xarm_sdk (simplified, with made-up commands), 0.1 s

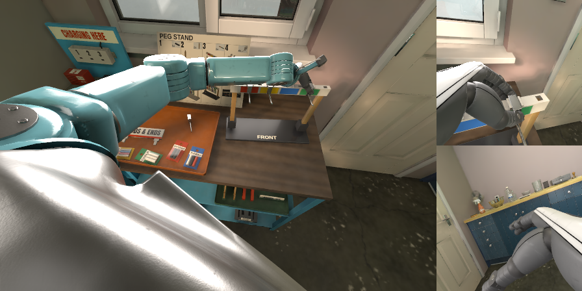R 232 -493 100, 93 16 -34, 25 -93 25, 96, tips 15 -12 123, 21 106 124, 4 106 125. L 701 106 229, 42 -61 -67, -82 -57 1, 25, tips 15 -26 125, 21 -65 126, 4 -66 125. Base. Head 38 55. Camera 107 44 603, 45 35 -82, 62 -79 0
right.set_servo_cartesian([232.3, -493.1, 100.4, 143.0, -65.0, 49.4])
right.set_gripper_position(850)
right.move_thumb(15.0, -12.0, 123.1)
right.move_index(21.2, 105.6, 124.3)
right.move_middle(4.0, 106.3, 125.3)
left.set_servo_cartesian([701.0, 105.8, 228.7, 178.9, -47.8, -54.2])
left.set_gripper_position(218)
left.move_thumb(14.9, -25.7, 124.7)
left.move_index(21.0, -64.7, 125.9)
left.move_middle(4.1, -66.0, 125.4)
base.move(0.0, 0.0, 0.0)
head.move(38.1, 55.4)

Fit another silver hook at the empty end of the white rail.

left.set_servo_cartesian([701.0, 105.8, 227.5, 178.8, -47.7, -54.1])
left.set_gripper_position(226)
left.move_thumb(14.9, -24.7, 124.7)
left.move_index(21.2, -65.7, 125.9)
left.move_middle(4.1, -67.0, 125.4)
base.move(0.0, 0.2, 0.0)
head.move(37.9, 55.4)
